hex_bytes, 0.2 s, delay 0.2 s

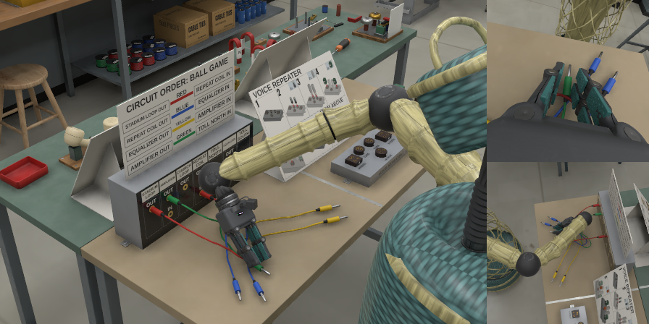R 30 1105 1240, 47 68 -56, -76 -1 -65, 25. Camera 1139, 0 55 84, 100 0 0

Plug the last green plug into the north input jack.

7FB7FB80281F7EB7F7FFF
